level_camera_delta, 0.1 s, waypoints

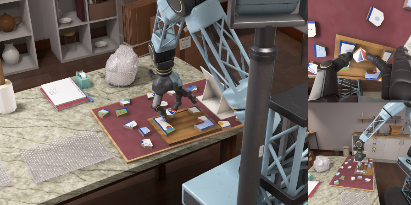R 39 1052 1629, 10 99 8, 78 -13 61, 36, tips 0 -31 176, 30 110 169, 0 28 178, -30 106 171. Base. Camera 1878, -1 53 85, 100 2 0

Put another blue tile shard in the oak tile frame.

R524500490501527497485t500505499i500504496m500493498r500500499 B500500500
